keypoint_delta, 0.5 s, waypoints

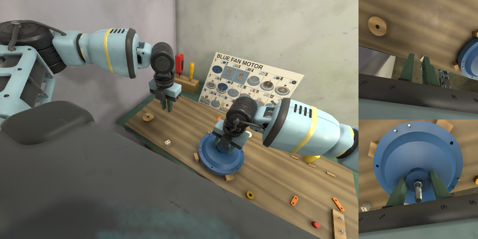R 180 479 253, 0 100 -1, 79 0 -62, 48. L -52 385 387, -1 100 0, 88 1 -48, 18. Base. Camera 573, 0 77 64, 100 0 0

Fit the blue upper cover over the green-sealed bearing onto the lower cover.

R500503501492500503507499491 L500500502 B500500500
